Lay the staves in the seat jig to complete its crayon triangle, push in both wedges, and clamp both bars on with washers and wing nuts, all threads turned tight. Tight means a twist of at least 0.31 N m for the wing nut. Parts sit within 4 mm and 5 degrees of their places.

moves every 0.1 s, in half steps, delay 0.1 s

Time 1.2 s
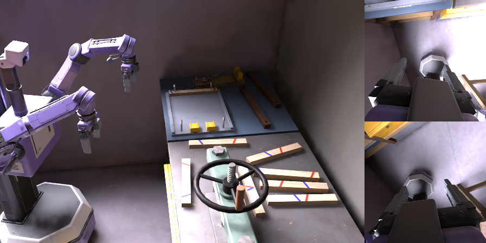C535 R406748566500600500483500401094e333715529 L434739671500600500484500401094e366714710

hold
R500498500 L500496500
R500490500e500490500 L500490500e500490500
R500478500e500478500 L500478500e500478500
R500466500e500464500 L500466500e501466502
R498454501e500454500 L498454501e500454500
R500444500e499446503 L500444500e499448498
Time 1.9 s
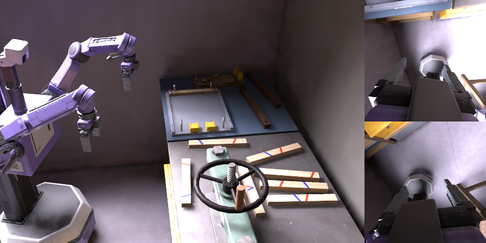C535 R406745566500600500483500401094e333713530 L434737671500600500484500401094e366711710

R500432500e500440504 L500432500e499440492
R500432500e500438504 L500432500e499440492
R500436500e499440503 L500436500e499440496
R500442500e500442500 L500442500e500442500
R500442500e500442500 L500442500e500442500
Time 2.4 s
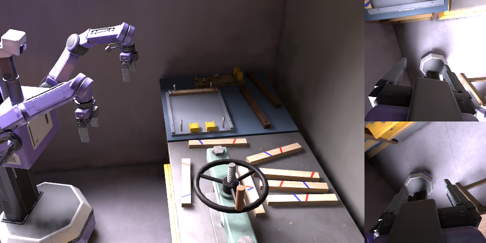C535 R406732566500600500483500401094e333699530 L434723671500600500484500401094e366697709

R500442500e500442500 L500442500e500442500
R500440500e500442500 L500442500e500442500
R500444500e499444498 L500444500e501442502
R500442500e499442498 L500444500e501442502
R500442500e499442498 L500442500e500442500
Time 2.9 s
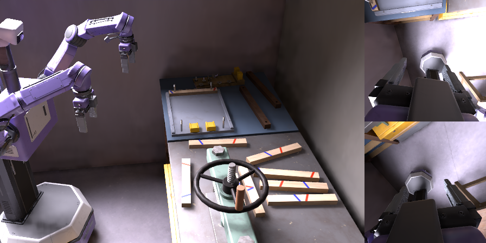C535 R406720566500600500483500401094e333687530 L434711671500600500484500401094e366686709

R500440500e500442500 L500440500e500442500
R498440501e500442500 L498440501e499442498
R498446501e500444500 L497444499e500444500
R500446500e500444500 L500446500e500444500
R500444500e500444500 L500444500e500444500
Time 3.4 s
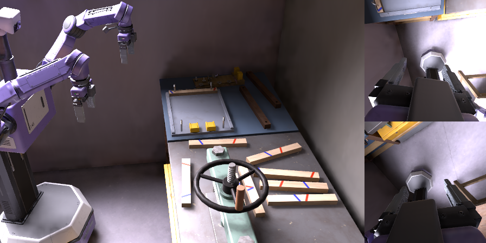C535 R406708566500600500483500401094e333676530 L434700671500600500484500401094e366674709

R500444500e500444500 L500444500e501444502
R500444500e500444500 L500444500e501444502
R500446500e499444498 L500444500e501444502
R500442500e500442500 L500442500e500442500
R500444500e499444498 L500444500e500442500
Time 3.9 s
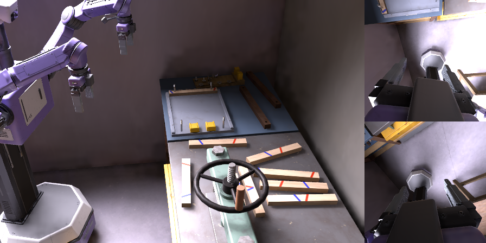C535 R406697566500600500483500401094e333664530 L434688671500600500484500401094e366663709

R500450500e500446496 L500450500e500444504
R500460500e500454494 L500462500e501452508
R500474500e500466494 L500474500e501466508
hold
hold
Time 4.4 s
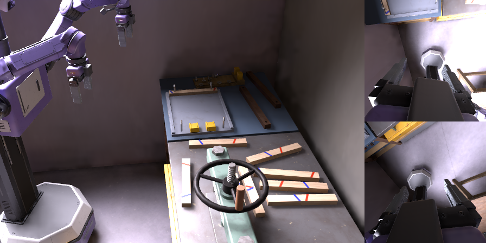C535 R406689566500600500483500401094e334656529 L434680671500600500484500401094e366654710

hold
hold
B500500498
B500500488
B500500471
R499498496 L499498496 B500500453
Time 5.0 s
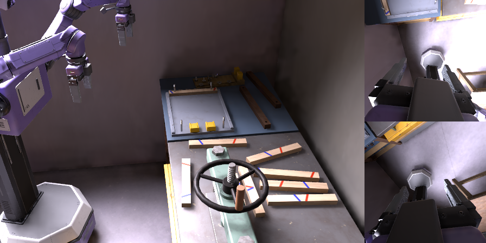C535 R405688564500600500481500402094e330655528 L435680668500600500482500402094e369654708

R497500493 L499498492 B500500439
B500500431
B500500429
R498498501 B500500434
B500500443
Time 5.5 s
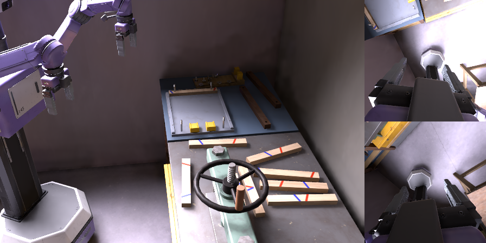C535 R387689541500600500460500408094e305655523 L440680636500600500460500408094e385654689

B500500457
B500500475
R501500504 L501500504 B502500492
R504500505 L502500506 B507500500
B516500501
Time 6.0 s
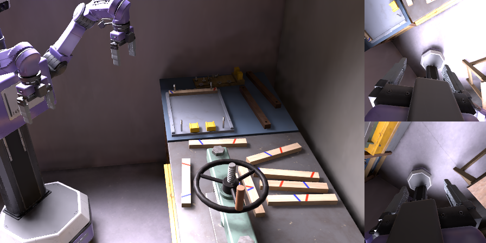C535 R376688532500600500450500413094e296655523 L439680620500600500450500413094e389654681

B525500501
B534500500
B542500500
B550500499
B557500499
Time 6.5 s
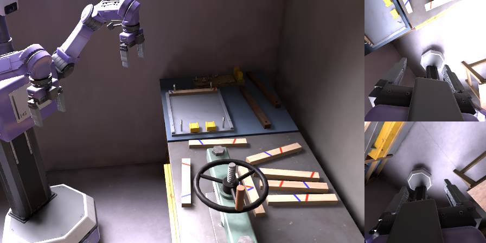C535 R391688525500600500450500413094e313655514 L453680613500600500451500413094e406654672

B562500499
B567500499
B571500499
L500500500 B573500499
B574500499
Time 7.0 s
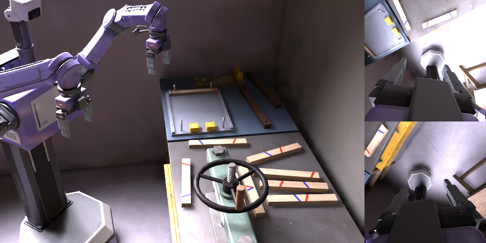C535 R416688510500600500450500413094e336655501 L479680598500600500450500413094e430654659

B575500499
B574500499
B571500499
B568500499
B564500499
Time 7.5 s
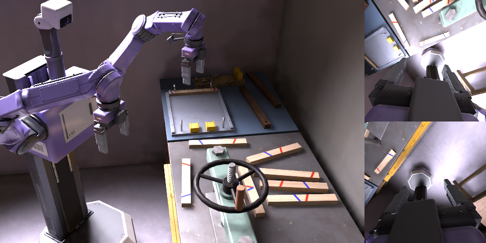C535 R452689489500600500450500413094e375655478 L516680577500600500450500413094e468654636

B558500499
B551500499
B544500499
B536500500
B527500500
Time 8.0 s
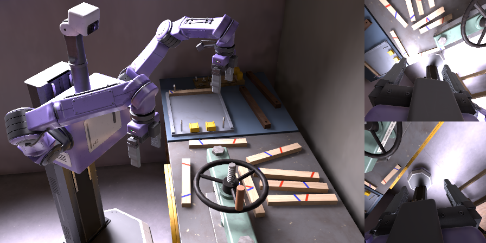C535 R476689475500600500450500414094e396655466 L539680563500600500450500413094e491654623

B518500500
B509500500
B503500505
B500500517
B500500533
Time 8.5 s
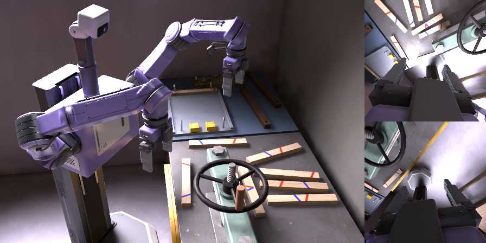C535 R482689472500600500450500413094e402655463 L544680560500600500450500413094e494654622

R503500503 L502500506 B500500549
R506500504 B500500561
B500500570
R500498504 B500500575
B500500576
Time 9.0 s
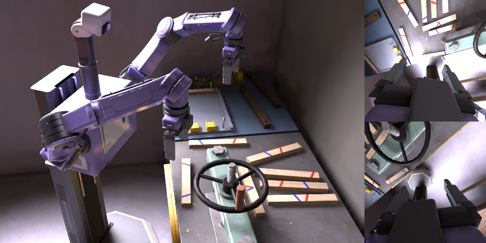C535 R498689487500600500466500406094e420655464 L544680585500600500466500406094e484654637

L498500501 B500500574
B500500568
L500500500 B500500559
B500500547
B500500533
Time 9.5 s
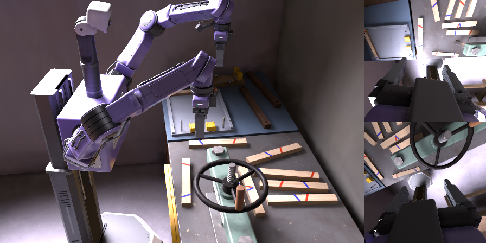C535 R516688514500600500490500400094e446655472 L536680620500600500490500400094e465654655

R499500496 L500500496 B500500517
hold
R500500494 L502500493
hold
hold
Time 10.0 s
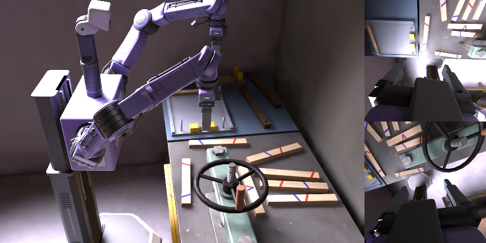C535 R519688520500600500496500400094e452655475 L533680628500600500497500400094e460654658

hold
L495502498501490502470
L491506493500480506500
L480514482498458511500
L473522474496438517500
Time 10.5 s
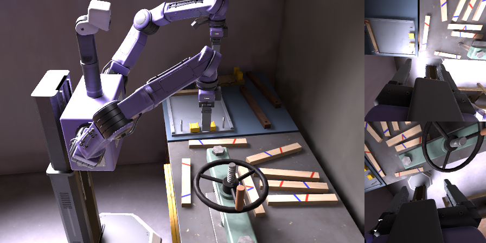C535 R519688520500600500496500400094e452655475 L532680627498600500503500400064e460653657

L468530465493418522500e488484479
L467536459490404525500e485484482
L470542454486394526500e484488491
L477548451482390526500e481488501
L489556449479390523500e478492510
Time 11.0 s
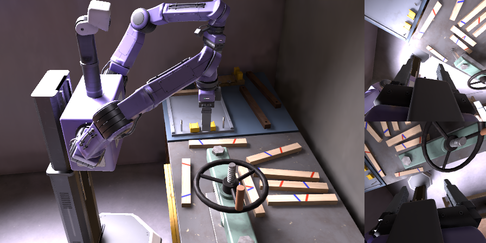C535 R519688520500600500496500400094e452655475 L527686620487599491553499415064e457650654

L502564448475390520500e478492515
L520574445471390515500e478494517
L536584444469388509500e479494512
L556596438469390503500e486494503
L570604437470390499500
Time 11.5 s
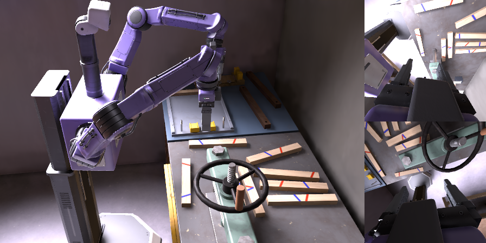C535 R519688520500600500496500400094e452655475 L528699609491593464597500476064e453649656

L585612436472394493500
L596616436473396491500
L603620438476402488500
L607620438479406484500
L608620440482412481500
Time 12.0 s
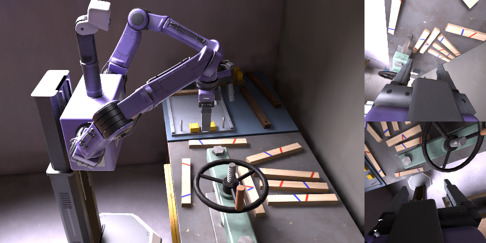C535 R519688520500600500496500400094e452655475 L546724595529583453585501553064e458648646

L608618440484416480500
L608618440488422479500
L606616441490424480500
L597612444493432481500
L569586455496450484500
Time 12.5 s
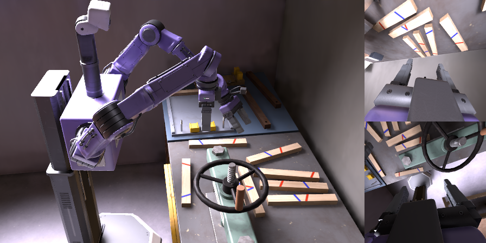C535 R519688520500600500496500400094e452655475 L566745585558575469547501588064e470655625

L537552469498472488500
hold
hold
hold
hold
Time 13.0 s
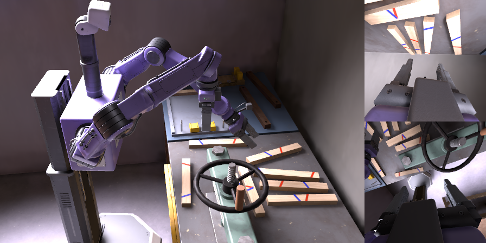C535 R519688520500600500496500400094e452655475 L575756580569570482526500597064e474665608

hold
hold
L498502501501510504500
L495504504504524509500
L493510509507546519500
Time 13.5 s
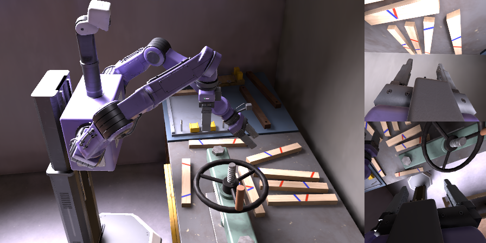C535 R519688520500600500496500400094e452655475 L575756579569570481527500596064e474665608

L490514512512568525500
L487518522518586530500
L483520528525600531500
L482522537530606529500
L481522541535610525500
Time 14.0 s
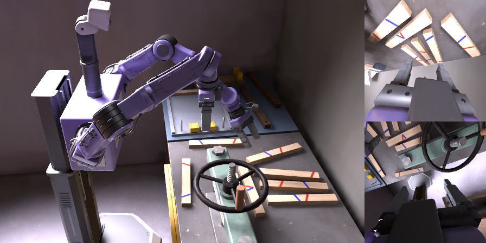C535 R519688520500600500496500400094e452655475 L572760582538584461572499570064e484672628

L483522545539610519500
L483520547544610514500
L484520549546610508500
L489520549548610501500
L493518550545608494500
